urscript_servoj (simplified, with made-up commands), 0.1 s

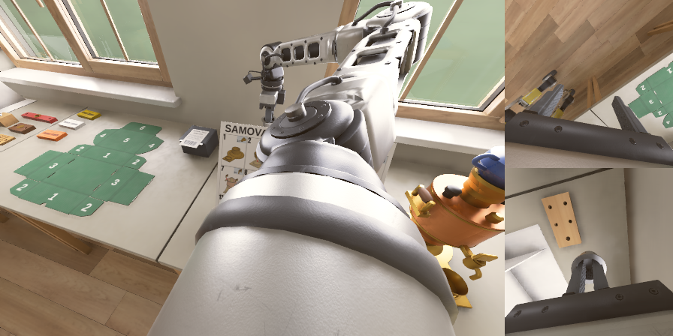R joints 61 114 -80 86 -77 73 -31, 195 -655 171, 0 -1 -100, 3 -100 1, 14. L joints 105 12 -92 64 -78 97 91, 524 47 306, 0 0 -100, 62 -78 0, 90. Torso joints 398. Base. Head -72 45. Camera 65 -77 524, 22 -67 -71, -95 -32 0
right: servoj([1.0596, 1.9939, -1.4031, 1.5042, -1.3483, 1.2794, -0.5353])
right: rq_move(223)
left: servoj([1.8246, 0.2043, -1.6079, 1.1198, -1.3529, 1.6922, 1.5949])
left: rq_move(46)
set_torso([0.398])
set_base([0.000, 0.000, 0.0000])
set_head([-1.2502, 0.7833])

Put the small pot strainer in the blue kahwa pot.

right: servoj([1.0541, 2.0523, -1.3495, 1.5873, -1.3390, 1.3264, -0.4989])
right: rq_move(199)
left: servoj([1.8247, 0.2046, -1.6079, 1.1206, -1.3531, 1.6917, 1.5953])
